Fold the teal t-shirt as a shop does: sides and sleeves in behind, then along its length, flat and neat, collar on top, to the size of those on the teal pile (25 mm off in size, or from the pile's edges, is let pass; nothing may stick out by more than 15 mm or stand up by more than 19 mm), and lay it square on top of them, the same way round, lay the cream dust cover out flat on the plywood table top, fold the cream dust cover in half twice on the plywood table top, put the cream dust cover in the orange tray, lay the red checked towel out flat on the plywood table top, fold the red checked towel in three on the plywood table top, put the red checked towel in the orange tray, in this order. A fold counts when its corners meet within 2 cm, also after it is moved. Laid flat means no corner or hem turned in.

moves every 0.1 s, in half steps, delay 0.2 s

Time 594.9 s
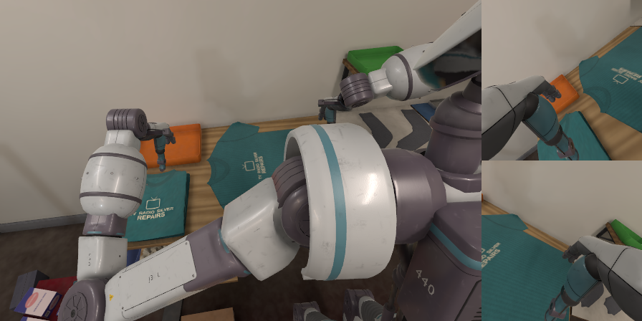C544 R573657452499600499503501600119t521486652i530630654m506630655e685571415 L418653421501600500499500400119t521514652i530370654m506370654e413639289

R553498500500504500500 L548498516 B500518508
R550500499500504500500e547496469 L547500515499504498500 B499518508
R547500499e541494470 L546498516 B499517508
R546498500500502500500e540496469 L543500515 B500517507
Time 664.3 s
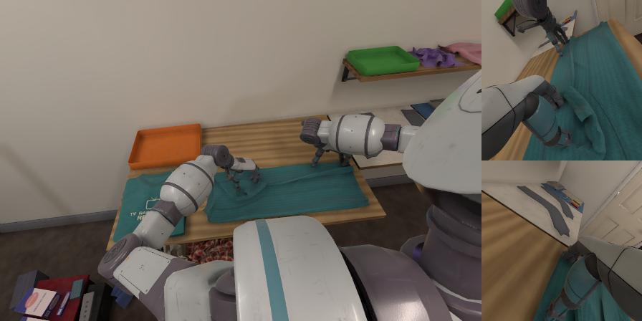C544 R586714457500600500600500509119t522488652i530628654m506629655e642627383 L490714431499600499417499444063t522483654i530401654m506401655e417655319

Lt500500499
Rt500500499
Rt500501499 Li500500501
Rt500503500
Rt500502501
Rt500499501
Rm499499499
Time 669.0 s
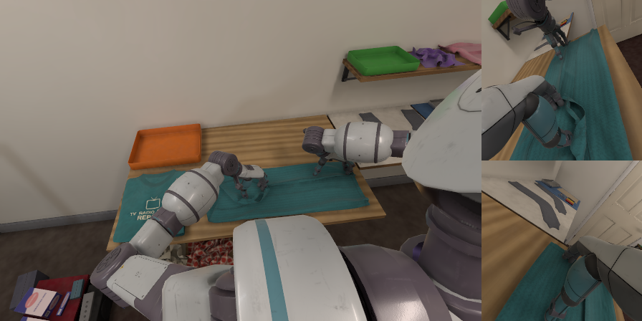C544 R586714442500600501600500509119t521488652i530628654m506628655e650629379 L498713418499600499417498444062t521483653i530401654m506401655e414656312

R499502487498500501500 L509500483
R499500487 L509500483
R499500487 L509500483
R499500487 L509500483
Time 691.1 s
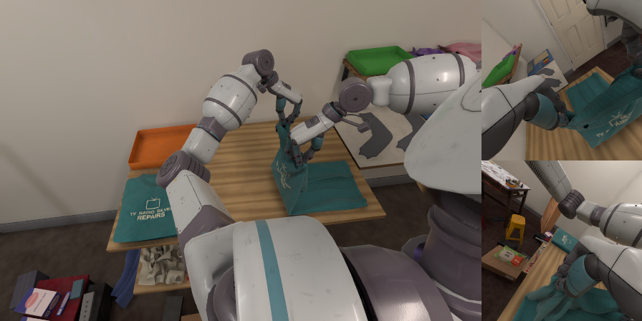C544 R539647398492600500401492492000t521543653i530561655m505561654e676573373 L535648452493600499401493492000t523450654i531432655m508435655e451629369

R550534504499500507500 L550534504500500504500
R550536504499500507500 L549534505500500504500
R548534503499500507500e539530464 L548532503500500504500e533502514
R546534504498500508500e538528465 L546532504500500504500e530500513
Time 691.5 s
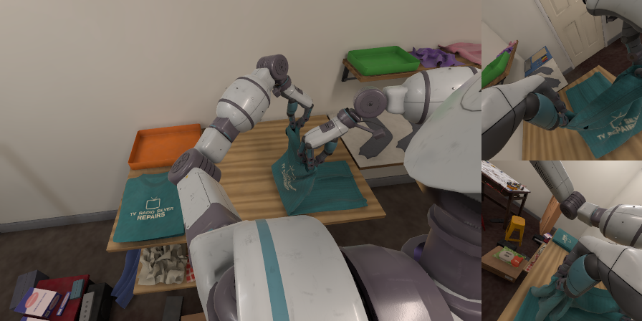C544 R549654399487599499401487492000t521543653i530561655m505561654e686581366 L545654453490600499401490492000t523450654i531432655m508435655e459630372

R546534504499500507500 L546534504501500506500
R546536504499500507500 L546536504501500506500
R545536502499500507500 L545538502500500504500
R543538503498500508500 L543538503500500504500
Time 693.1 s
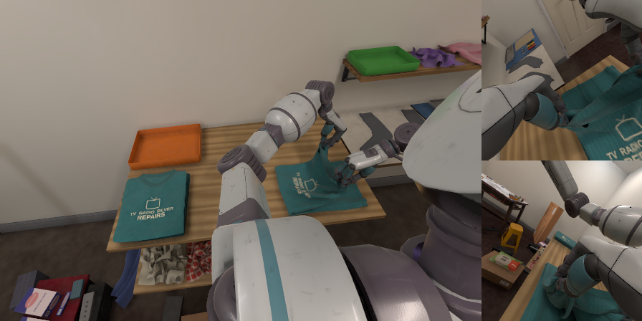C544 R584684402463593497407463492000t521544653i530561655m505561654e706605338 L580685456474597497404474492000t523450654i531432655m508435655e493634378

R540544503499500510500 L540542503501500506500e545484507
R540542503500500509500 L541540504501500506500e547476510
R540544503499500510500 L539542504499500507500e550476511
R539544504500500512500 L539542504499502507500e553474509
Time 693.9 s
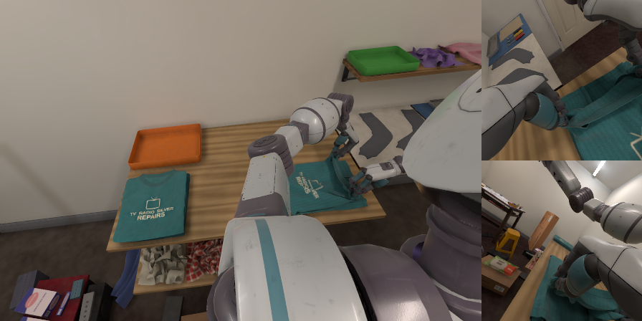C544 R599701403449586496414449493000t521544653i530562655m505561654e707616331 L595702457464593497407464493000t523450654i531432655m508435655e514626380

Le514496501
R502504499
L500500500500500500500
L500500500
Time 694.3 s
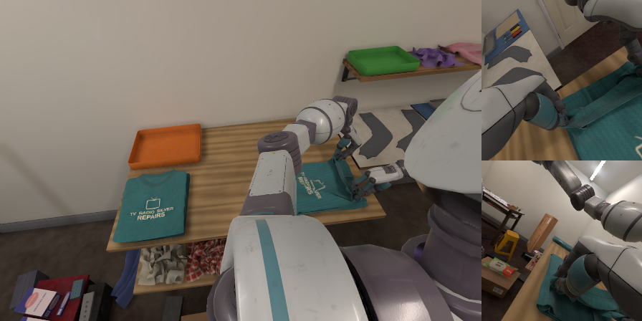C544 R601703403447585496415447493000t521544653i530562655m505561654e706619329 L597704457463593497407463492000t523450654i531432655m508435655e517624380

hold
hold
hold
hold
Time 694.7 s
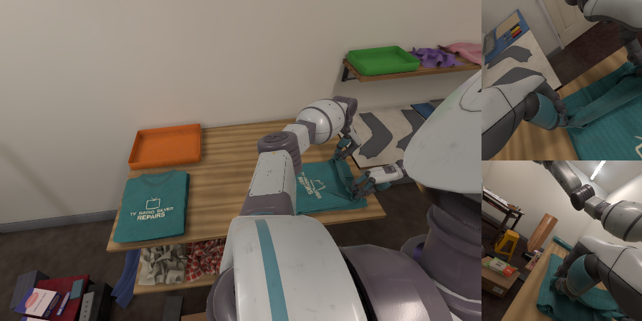C544 R601704403448585496415447493000t521544653i530562655m505561654e706619329 L597704457463593497407463492000t523450654i531432655m508435655e517624380

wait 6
R502502499498500501500 L503502501
R503504501e500512496 L504504500e508492502
R505506502499500503500e498518492 L507508501499500503500e514488504
R509510500e500518491 L506510503e517488502
R511512499500500504500e498518492 L510514501e521496497
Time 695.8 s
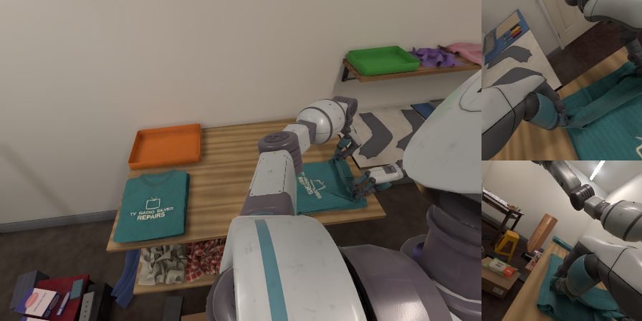C544 R601704403447585495416447493000t521544653i530562655m505561654e706621329 L597705457463593497408463492000t523450654i531432655m508435655e519623380

R510512501500500504500e496518493 L510512501501500502500
R507514501e494520494 L510514501
R507516501e494520494 L507518501
R505514502e494518494 L505514502
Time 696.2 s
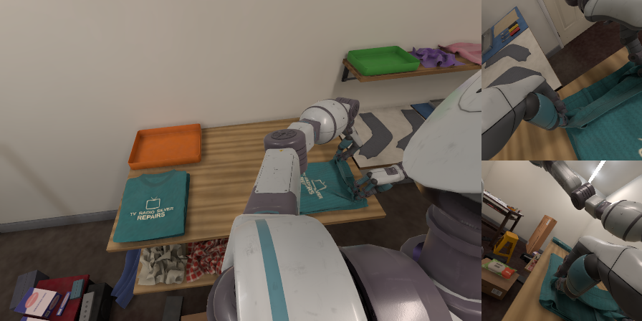C544 R603706403445583495417444493000t521544653i530562655m505561654e706625327 L599707458461592497408461492000t523450654i531432655m508435655e524622380

R504514500e495518496 L504512500
R502510499e495516496 L503510501
R502510499498500501500e495514496 L500508500
Re496508497 L501502502
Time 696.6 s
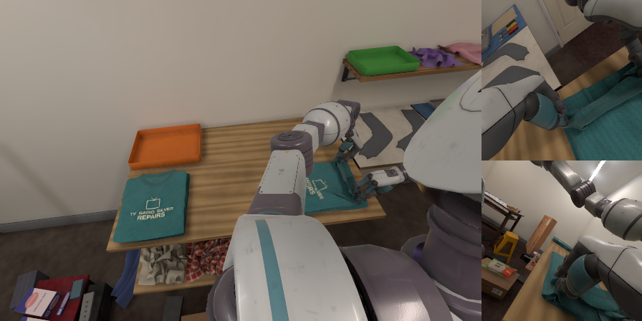C544 R604709403445583495417444493000t521544653i530562655m505561654e705629326 L600710458461592497408461492000t523450654i531432655m508435655e526623379

R502504499500500500500
hold
hold
hold
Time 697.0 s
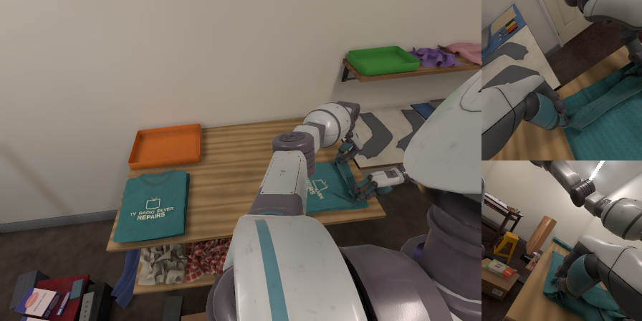C544 R604710403444583495418444493000t521544653i530562655m505561654e704629325 L600711458461592497408461492000t523450654i531432655m508435655e527623378

R501498502t505538484i498474487 L500498500i497526488
R501496502t504527489i498484492m501496496 L500496500t502472487i498517492m498507495
R503494501t502507497i500506500m500510499 L500494500t499497496i498500497m498493498
R503494501t502491500i502517500m500515500 L500496500t498514499i498487500m498485500
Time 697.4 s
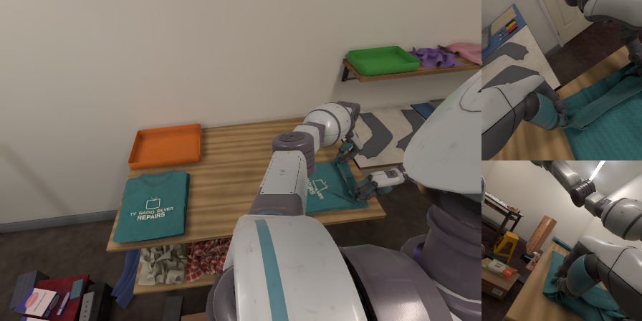C544 R604709403444583495418444493000t520544653i528563655m505562654e704629325 L600710458461592497408461492000t523450654i531432655m508435655e527623379

Rt503488501i503520501m500518501 L500496500501500502500t499518500i499486500m499483500
Rt501485502i502517499m501516501 Lt499519501i500486501m499487501
Rt500493501i501507499m500507501 Lt500508500i500495500m500495500
Rt500499500i500500499
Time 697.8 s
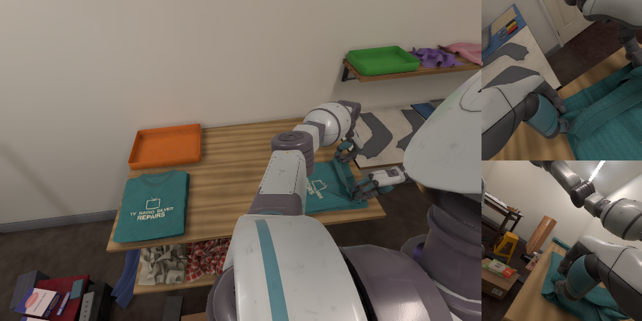C544 R604708404444583495417444493027t522535653i529583655m506581654e705629325 L600709458461592497408460492027t522465653i530418655m506419654e526623379

Rm500498500 Lt500499500i500501500
Li500501500
hold
Rt500503500m500499500
Rt500508498i500496499m500498499
Rt501513497i500493498m500496499
hold
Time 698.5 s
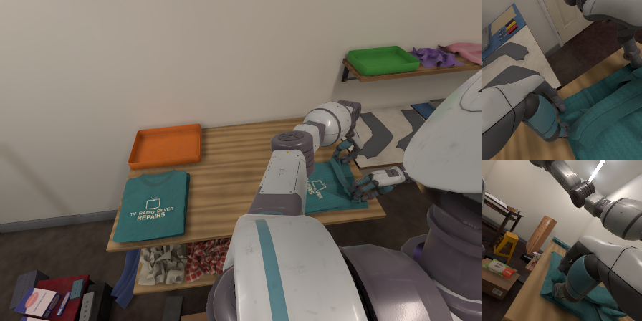C544 R604708404444583495417444493027t522535653i530583654m506582654e705629325 L600709458461592497408460492029t522467653i530418655m506417654e526623379

Rt500493502i500503501m500502501
hold
Rt499490502
hold
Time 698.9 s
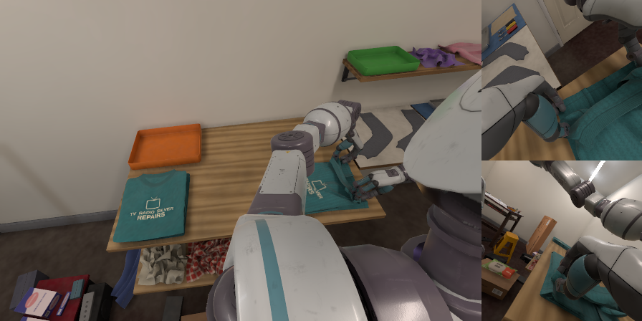C544 R604708404444583495417444493019t522540652i530579653m506580654e705629325 L600709458461592497408460492029t522467653i530418655m506417654e526623379

R502496499501500497500 L503496501499500498500
R507486501502500495500 L505488502500500496500
R514474501501498490500 L507476501500500491500
R518464499503498485500 L509468500499498487500
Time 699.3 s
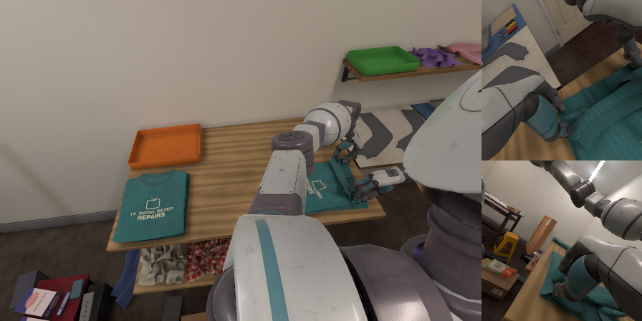C544 R605708403445583495417445493027t522534653i530582654m506582654e705628325 L601709458461592497408461492029t522467653i530418655m506417654e526623379

R521462500502504483500 L507464501500498484500
R521464500497516483500 L502464499501498486500
R518470499497524486500 L496466497502498487500e447494512
R516470500497526486500 L495466498500498488500e448484513
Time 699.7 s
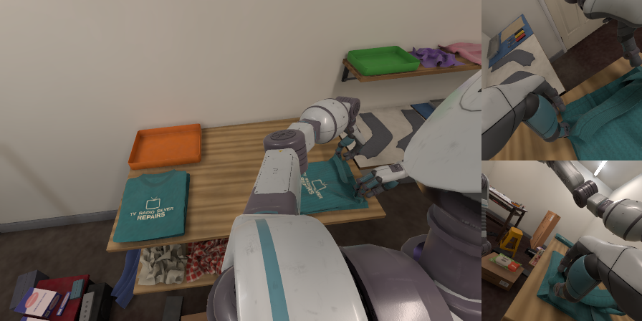C544 R609702404454589497411454494027t522534653i530582654m506582654e710620322 L602703458470595497405470491029t522467653i530418655m506417654e518622381

R516472500496526489500 L493466499500496488500e450482512
R514474501496528489500 L489470497500496488500e449490508
R513476499497528486500 L485472497500496488500e447498504
R512478500497528486500 L482474496500498488500
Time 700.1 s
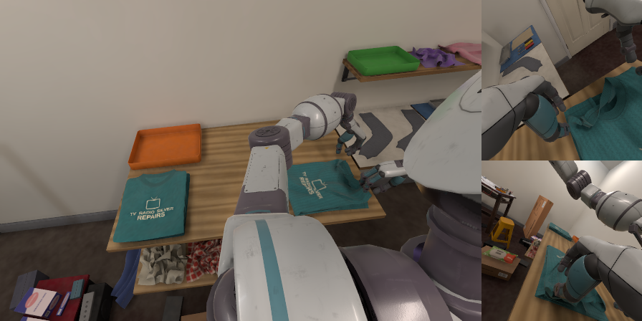C544 R613696404463593501408463512027t521534653i530582654m506582654e714611316 L602696458477597498403477489029t521467653i530418655m506417654e507620383

R511482499495526487500 L479476496500498488500
R510480501496526489500 L475476496500498488500
R508482502497526486500 L470480496500496488500
R507486501497528486500 L468484495500496488500
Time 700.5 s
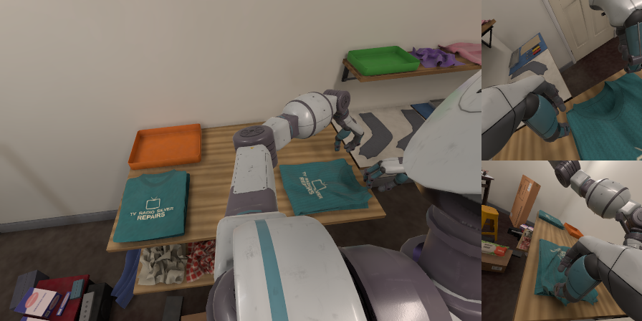C544 R616692404473596504409473531027t521534653i530582654m506582654e717604312 L598690457485599498402485487029t521467653i530418655m506417654e496620383

R504486500497528486500 L460484495500496488500
R503488501498528488500 L455486493501498490500
R501492502496526489500 L452490492501498490500e434508489
R499494503496522489500 L453494494501498490500e439508486
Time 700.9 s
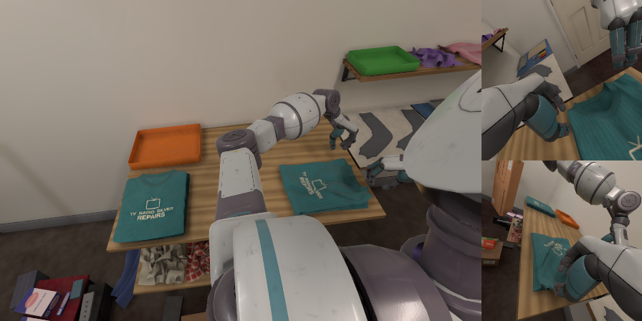C544 R617689404484598506414483549027t521534653i530582654m506582654e719599310 L591687456493600499401493484029t521467653i530418655m506417654e484623381

R501498502497518490500 L459498496500498491500e450512484
R500498500498514492500 L469498497499498494500e466520485
R500500500500510496500 L482500496e481518490
L490500499
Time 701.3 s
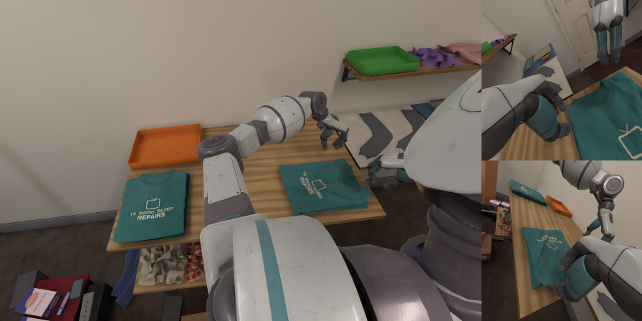C544 R618688405492600505422490561027t521534653i530582654m506582654e719598310 L583686455500600500401500483029t521467653i530418655m506417654e473625378

L497500499500500500500
hold
hold
R489500504500498500500t500496500i500504500m500504500e494500515
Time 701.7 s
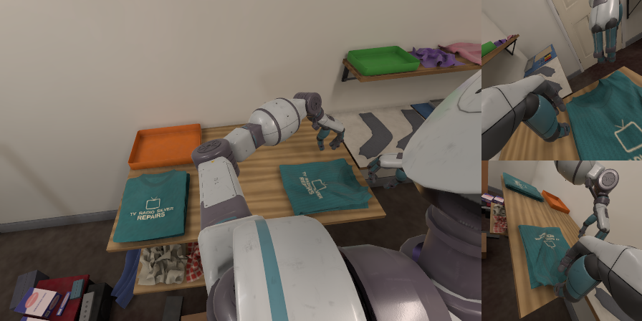C544 R618688405493600506424491564027t521534653i530582654m506582654e719599310 L581686454500600500402500483029t521467653i530418655m506417654e472627378

R475500509499496498500t500492500i500507500m500507500
R459502516499494498500t500490500i500510500m500510500
R449506519496494497500t500489500i500511500m500511500 L501502502
R438506524498492497500t500489500i500511500m500511500
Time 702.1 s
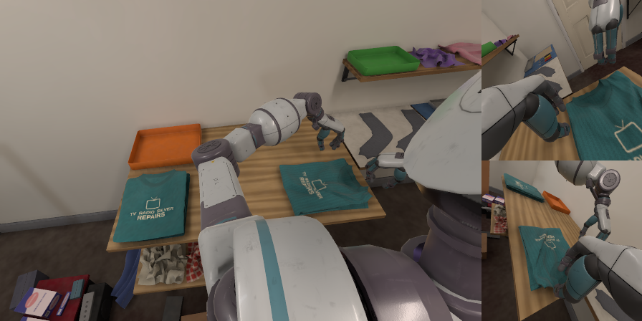C544 R615688406494600505422492562038t521529653i530587654m506587654e717600315 L581685454500600500402500483029t521467653i530418655m506417654e472626378

R431506525498490497500t500488500i500511500m500511500
R431512525498490497500t500488500i500511500m500511500
R434514526498490497500t500491500i500509500m500509500
R438516524498490497500e463528560
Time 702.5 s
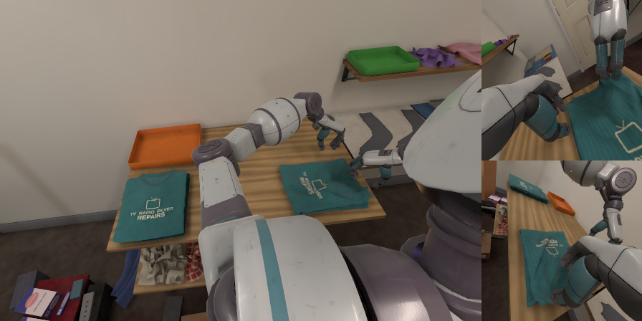C544 R602690410496600503419495558065t521515653i530601654m506601655e711608327 L581686455500600499402500483029t521467653i530418655m506417654e472626378

R439518523499490498500e462526558
R444522522498490497500
R446524521498490497500
R447522520498490497500 L500498500
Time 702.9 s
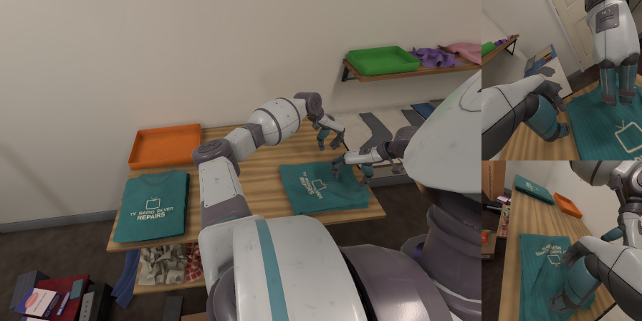C544 R589693415498600501415497552079t521508653i530608654m506608655e703614339 L581686455500600500402500483029t521467653i530418655m506417654e472627378

R451526518499490498500
R453536519499490498500
R456544520
R463548516500496500500
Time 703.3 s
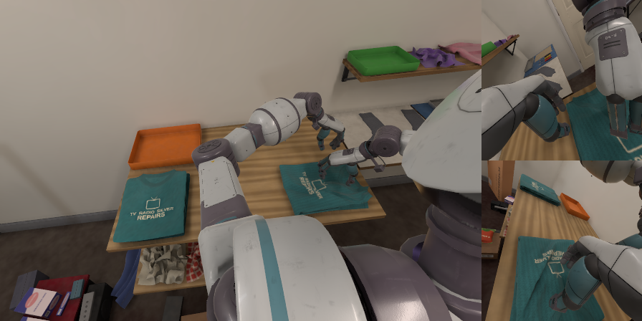C544 R579698419500600499411500546079t521508653i530608654m506608655e694620348 L581686455500600499402500482029t521467653i530418655m506417654e472627378

R474546510503496501500
R486536503e484512509
R494524497
R501512497500500500500
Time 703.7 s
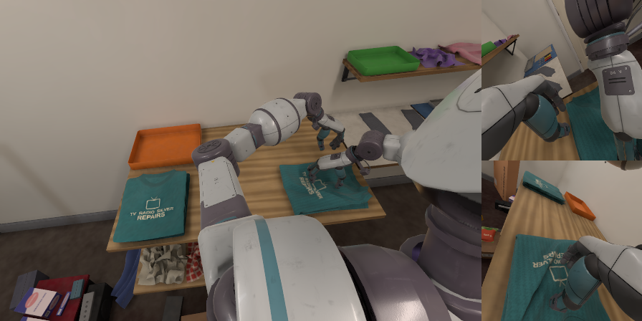C544 R572708422500600499409500543079t521508653i530608654m506608655e689625352 L581686455500600499402500483029t521467653i530418655m506417654e472627378

R501508497
hold
hold
hold
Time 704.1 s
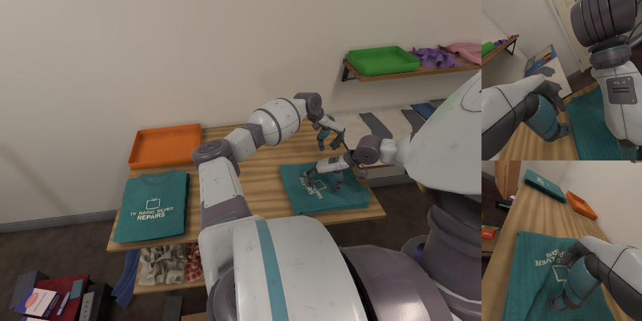C544 R572710422500600499409500542079t521508653i530608654m506608655e688625352 L581686454500600499402500483029t521467653i530418655m506417654e472626378

hold
R499500494
R496500489
R494500485
R492498486
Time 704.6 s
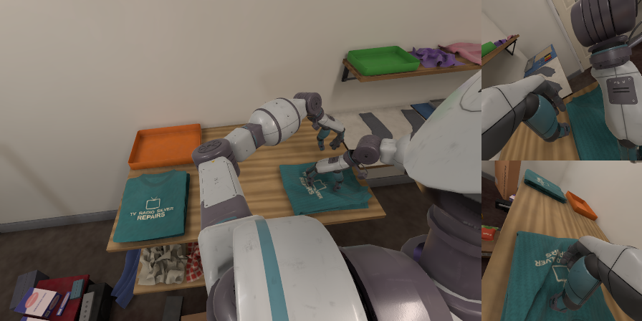C544 R572710421500600500409500542079t521508653i530608654m506608655e688625352 L581686455500600499402500483029t521467653i530418655m506417654e472626378

R494500485
R494500485
R494500485
R492498486
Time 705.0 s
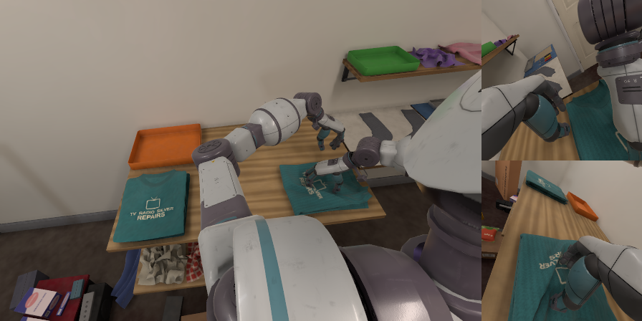C544 R570710418500600500409500542079t521508653i530608654m506608655e689626351 L581686455500600499402500483029t521467653i530418655m506417654e472626378

R494500485
R494500485
R495500487
R493500488
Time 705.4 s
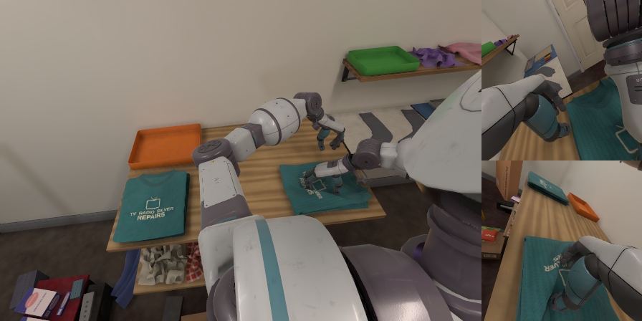C544 R569710415500600500409500542079t521508653i530608654m506608655e689626351 L581686455500600499402500483029t521467653i530418655m506417654e472626378

R494500485
R493500483
R494500485
R495500487
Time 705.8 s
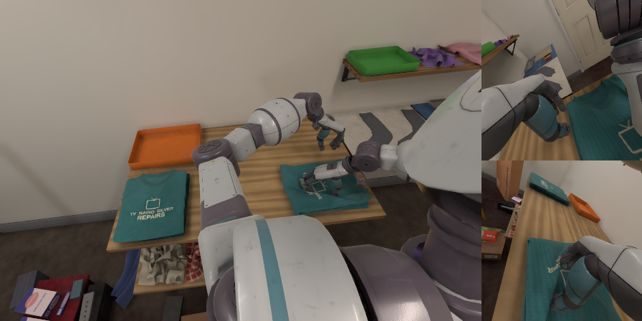C544 R568710412500600500409500542079t521508653i530608654m506608655e689627350 L581686455500600499402500483029t521467653i530418655m506417654e472626378

R495500491t500499500
hold
hold
Rt501500500
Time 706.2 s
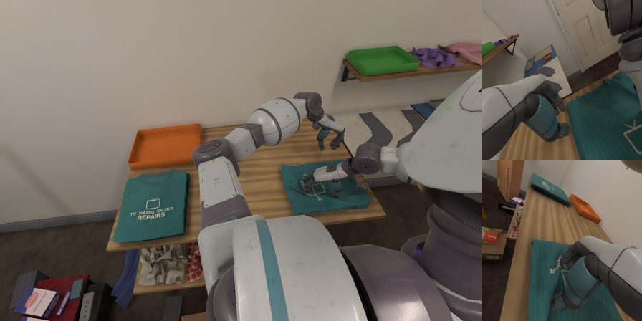C544 R567710410500600500409500542080t521508653i530608654m506608655e689627350 L581686455500600499402500483029t521467653i530418655m506417654e472626378

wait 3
Ri501500501
Rt501500501
hold
hold
Rt501502500i500501500m500499500
Rt500509500i499496500m500497500
Rt501518499i499490499m500494499
Rt501522498i499486499m500492499
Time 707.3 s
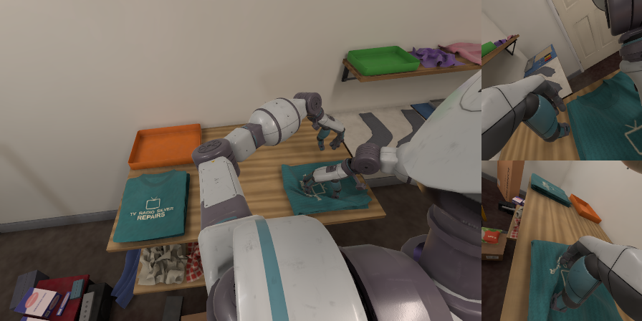C544 R567710410500600500409500542077t522510654i530608655m506607655e689627350 L581686455500600499402500483029t521467653i530418655m506417654e472626378

Rt501514498i500490499m500492499
Rt500507499i500493500m500491500
Rt499501500m500492500
Rt499499501
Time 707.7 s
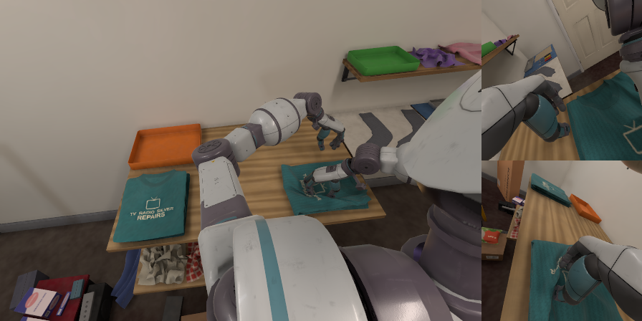C544 R567710410500600500409500542046t522529652i529594654m506597654e689627350 L581686455500600499402500483029t521467653i530418655m506417654e472626378

Ri500498500m500496501
hold
Rm500497500
Rm500498500 L500502500t500502500i500498500m500498500
R500494500t500493501i501506501m500505501 L496508497t500505500i500494500m500494500
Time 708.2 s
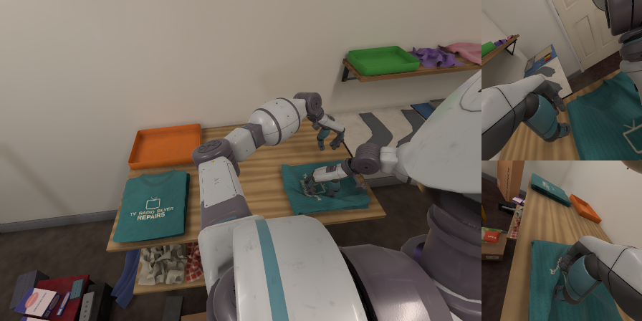C544 R567710410500600500409500542042t521528653i529591654m506590654e689627350 L581686455500600499402500483029t521467653i530418655m506417654e472626378

R501486502501498502500t500480501i501518501m500519501 L493514495500502500500t500509500i500491500m500491500
R502474503t500472500i500525500m500527500 L487524493500504500500t500511500i500490500m500490500
R501470502502496499500t500477499i500520499m500522499 L484530493500506500500t500511500i500489500m500489500
R499470503502494499500 L480534488500506500500t500511500i500489500m500489500
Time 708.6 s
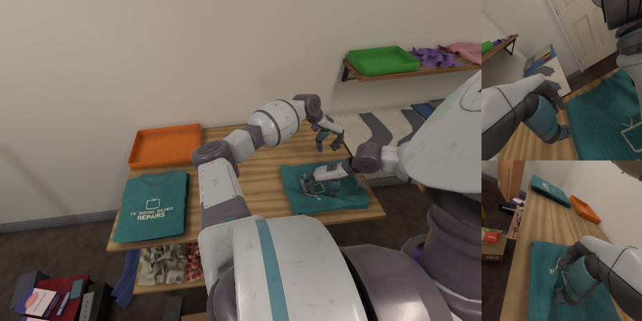C544 R567707410499600500409499542075t521511654i530608656m506607655e690626350 L580688454500600500401500484046t521475653i530409655m506409654e471628377

R498476501500492500500 L479534487500506500500t500511500i500489500m500489500
R499484494500484500500t500498500 L478530485500506500500t500512500i500489500m500489500
R497494483500476500500 L478524485t500512500i500489500m500489500
R493498472500470500500e499486510 L477520483500504500500t500512500i500489500m500489500
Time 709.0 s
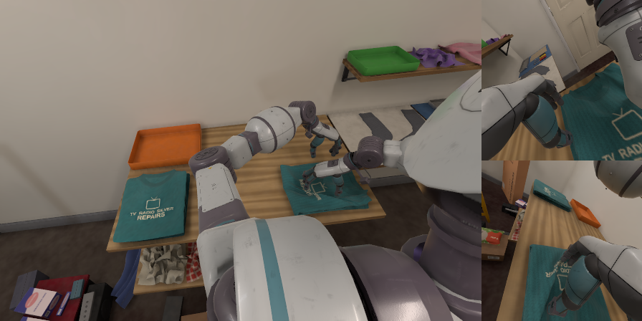C544 R567702410500600501407499535099t521498653i530618655m506618654e691624350 L576695451500600500401500488073t521488653i530395655m506395655e469632374

R491498464498468501500 L479518482t500511500i500489500m500489500
R489498460497468499500 L480518484500502500500t500511500i500489500m500489500
R491500459497468499500 L482516485500502500500t500511500m500489500
R490502466500470500500 L488520486i500493500m500492500
